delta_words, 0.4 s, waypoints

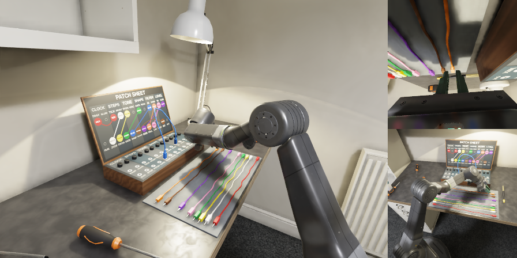R 120 398 901, 33 74 58, -87 0 49, 16. Camera 1183, 2 33 94, 100 -5 0

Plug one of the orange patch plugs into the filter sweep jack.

R right 14 down 20 away 27 tipaway 0
